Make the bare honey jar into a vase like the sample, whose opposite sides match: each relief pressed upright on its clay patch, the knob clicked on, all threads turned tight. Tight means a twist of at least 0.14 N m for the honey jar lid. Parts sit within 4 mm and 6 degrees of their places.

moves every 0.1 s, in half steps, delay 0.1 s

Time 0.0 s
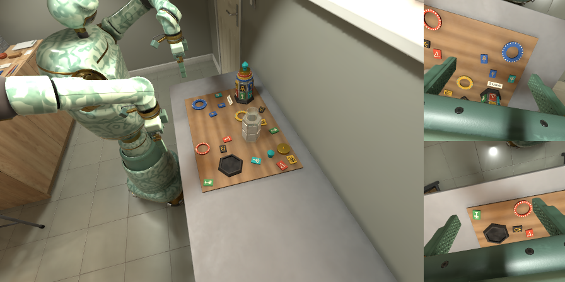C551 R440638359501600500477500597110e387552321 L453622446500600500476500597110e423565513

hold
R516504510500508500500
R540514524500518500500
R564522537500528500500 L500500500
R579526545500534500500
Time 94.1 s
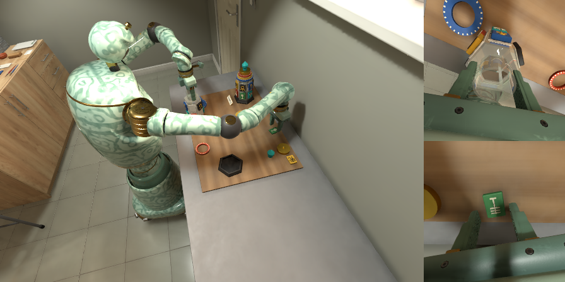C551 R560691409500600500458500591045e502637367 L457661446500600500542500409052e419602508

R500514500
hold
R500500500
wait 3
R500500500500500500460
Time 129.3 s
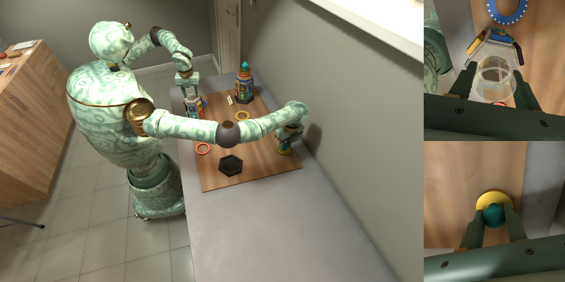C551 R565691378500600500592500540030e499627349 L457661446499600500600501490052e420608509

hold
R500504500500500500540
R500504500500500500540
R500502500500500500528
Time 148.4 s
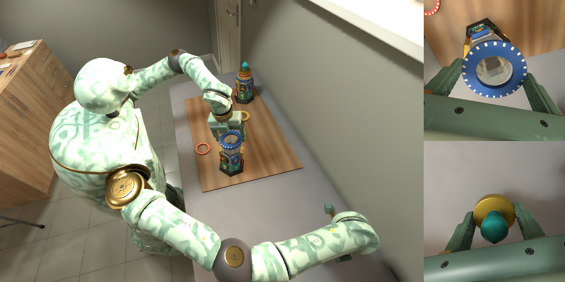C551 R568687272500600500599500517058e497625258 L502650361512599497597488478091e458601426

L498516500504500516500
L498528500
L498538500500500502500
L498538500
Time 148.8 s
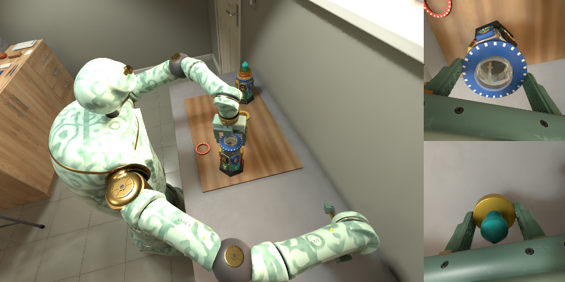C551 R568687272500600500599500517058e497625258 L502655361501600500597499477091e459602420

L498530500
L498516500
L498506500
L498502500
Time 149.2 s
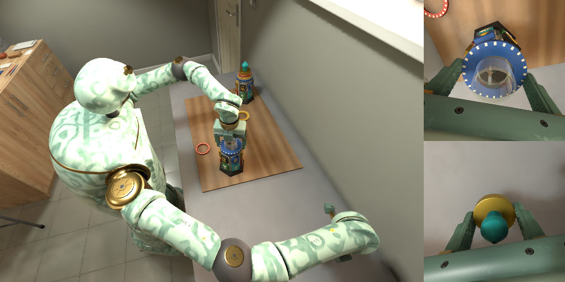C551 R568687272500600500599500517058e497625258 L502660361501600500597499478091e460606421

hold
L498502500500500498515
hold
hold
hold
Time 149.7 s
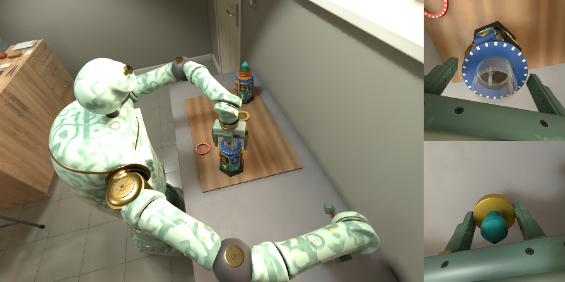C551 R568687272500600500599500517058e497625259 L502661361501600500597499477106e460606421

L498490500
L500448500
L502408506500498500500
L506416532500492500500
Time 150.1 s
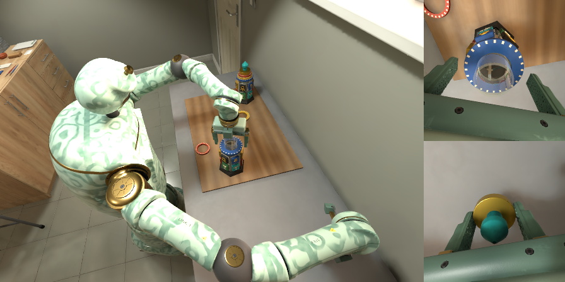C551 R568687272500600500599500517058e497625258 L502657361502600500597498478106e460604421

L515454566500486502500
L523494598500486502500
L527520612500488502500
L527538616500490500500
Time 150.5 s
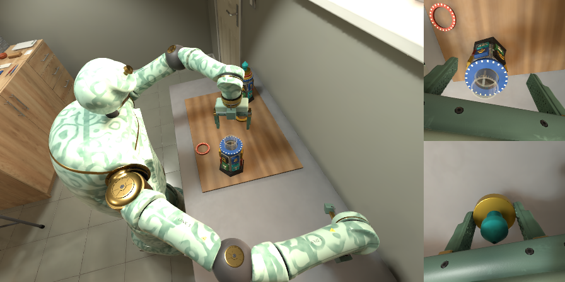C551 R568687272500600500599500517058e497625258 L506646376501600500599499486106e456597428

L527544614500490500500
L527550612500490500500
L527552612502490500500
L525556610502492500500
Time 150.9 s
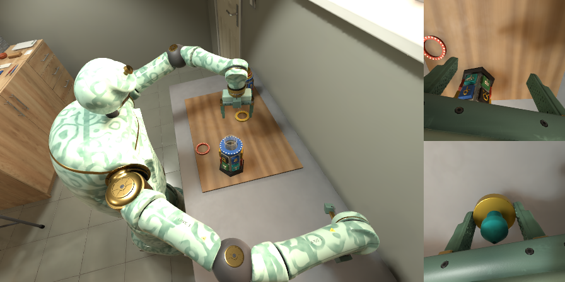C551 R568687272500600500599500517058e497625258 L512656400501600499600499493106e454603442

L525560608502492500500
L525564606500490500500
L525566600500490500500
L523572598502490500500
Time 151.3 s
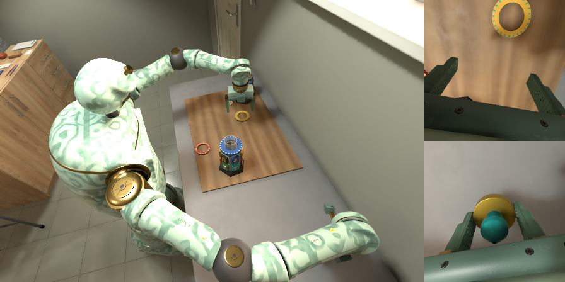C551 R568687272500600500599500517058e497625258 L517667420500600500600500499106e451611451

L521576588502490500500
L515570564502490500500
L508556538502490500500
L504530516
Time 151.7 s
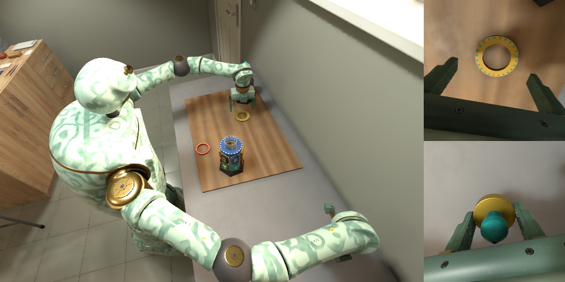C551 R568687272500600500599500517058e497625258 L522685439499600500600501507106e451620452

L502510504500498498500
hold
hold
L498498498
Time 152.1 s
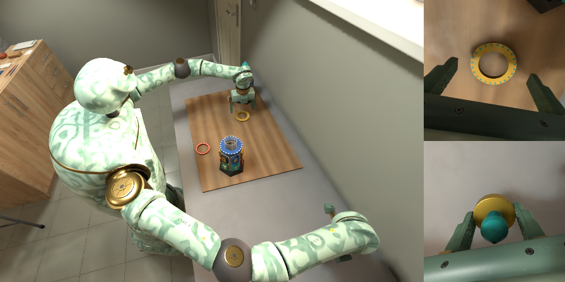C551 R568687272500600500599500517058e497625258 L523687440500600500600500509106e452623452

hold
L500512496500500500490
L500536490
L500548488498500500500
L500540494
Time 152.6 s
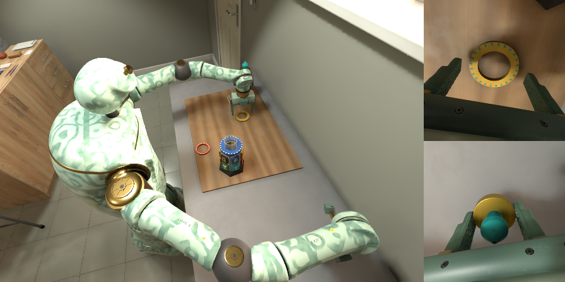C551 R568687272500600500599500517058e497625258 L523692439500600500600500509096e452625452

L498524500
hold
L498502500
hold
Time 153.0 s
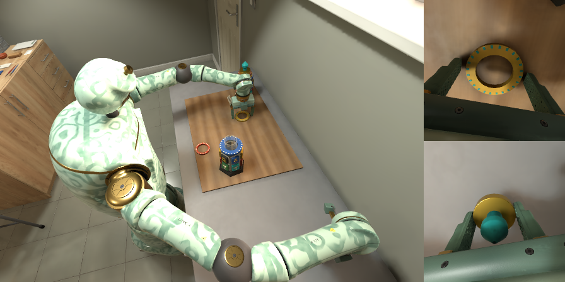C551 R568687272500600500599500517058e497625258 L523697439500600499600500509096e452629451

hold
L498498500500500498460
L498498500500500498460
L498498500500500500460
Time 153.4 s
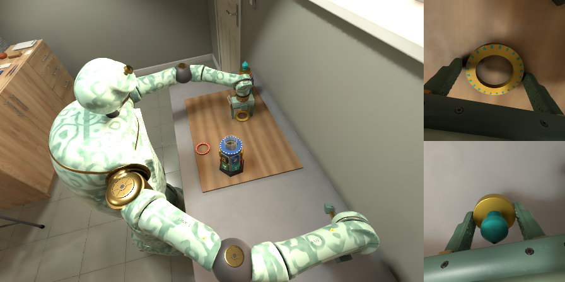C551 R568687272500600500599500517058e497625258 L523697438501600499600499509081e452629451

L500498500500500500490
L500482498500500500490
L500454500500500500490
L496430490500500498500
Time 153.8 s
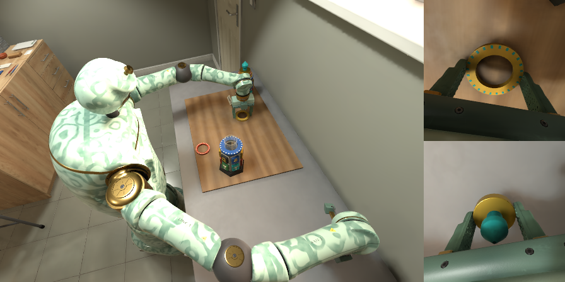C551 R568687272500600500599500517058e497625258 L523696438500600499600500509081e452628451

L490418470500500494500
L483414446502500494500
L477412426500500494500
L473414410500500494500
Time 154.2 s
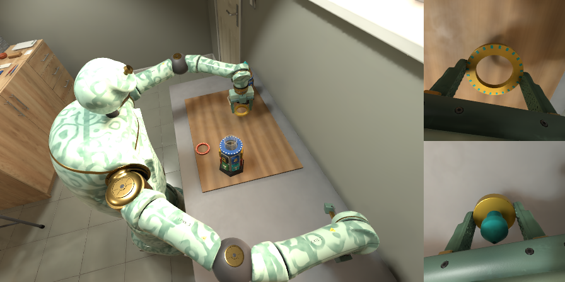C551 R568687272500600500599500517058e497625259 L521678431504600500600496509081e450619455

L469420402500500494500
L469424398500500494500
L469426396500500496500
L469430394500500496500
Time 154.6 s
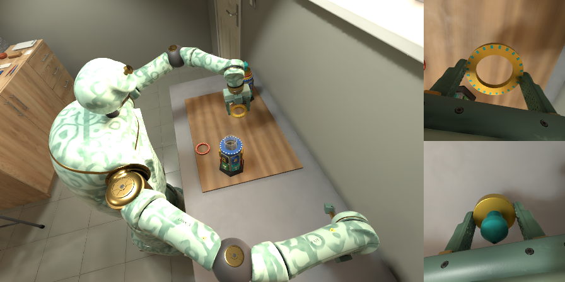C551 R568687272500600500599500517058e497625259 L515663413509600501599491509081e449608453

L467434394500500494500
L467438392500500494500
L467440390500500494500
L465448386500500494500
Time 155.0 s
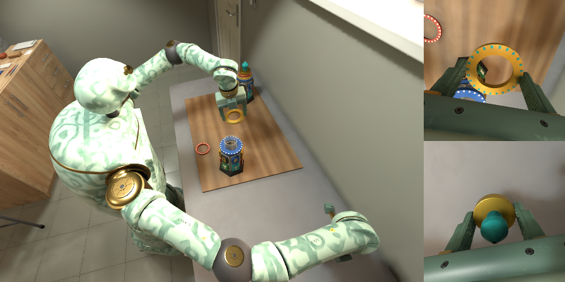C551 R568687272500600500599500517058e497625259 L508649391513599501599487509081e452600444

L465456386500500494500
L469474400500500492500
L477500426500502492500
L486514458500502494500
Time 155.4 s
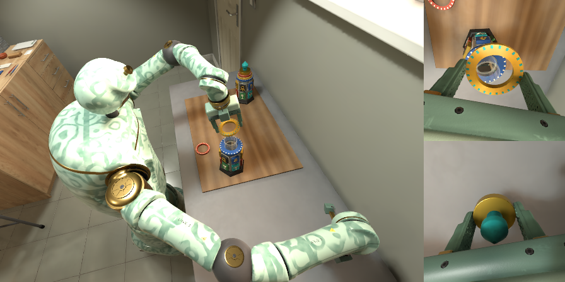C551 R568687272500600500599500517058e497625259 L501641366518598502598482509081e454593429

L496510484500500496500
hold
L498500500
hold
L500508498500500494500
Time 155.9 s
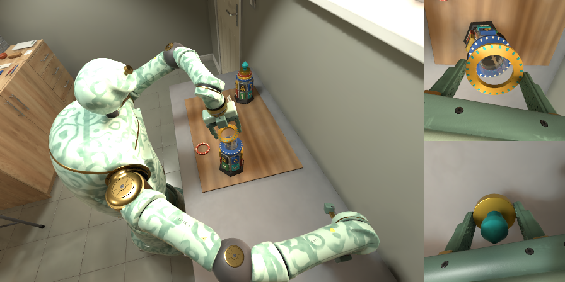C551 R568687272500600500599500517058e497625259 L500643363520598502597480509081e456594426

L500522492500500484500
L498530490500500480500
L498526492500500484500
L502516498500500492500
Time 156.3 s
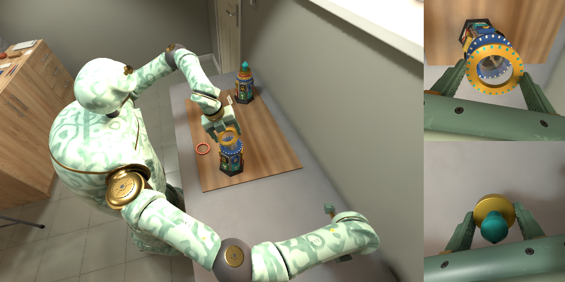C551 R568687272500600500599500517058e497625258 L500647361529596502595471509081e456596427

L510506500502500496500
L512502502500500508500
L510504502498500522500
L504506502496500534500
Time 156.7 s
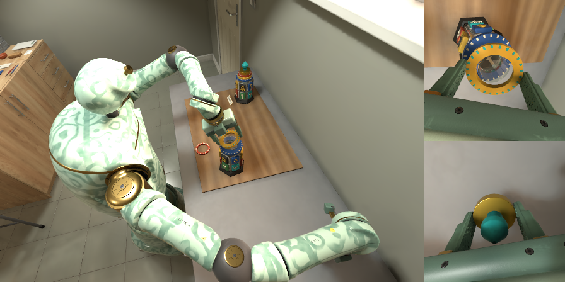C551 R568687272500600500599500517058e497625258 L502649361531595503595469509081e457598427

L504506502496500536500
L502508500496500530500
L500512500498500522500
L498520500500500512500
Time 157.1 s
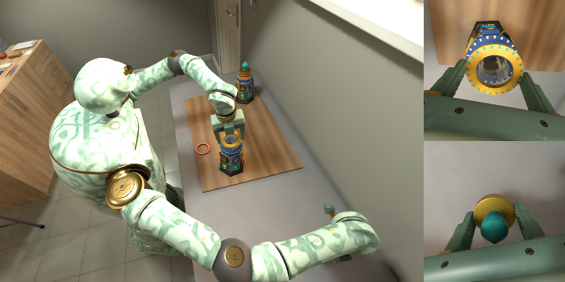C551 R568687272500600500599500517058e497625258 L502651361506600500599494509081e458600422

L498528500500500504500
L496530500
L496524500
L498516500
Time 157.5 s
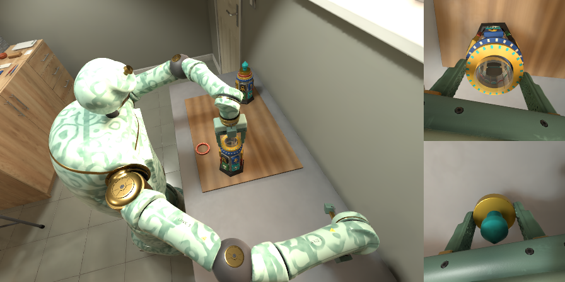C551 R568687272500600500599500517058e497625258 L502655361500600500600500509081e460603421

hold
hold
hold
L498504500500500500516
hold
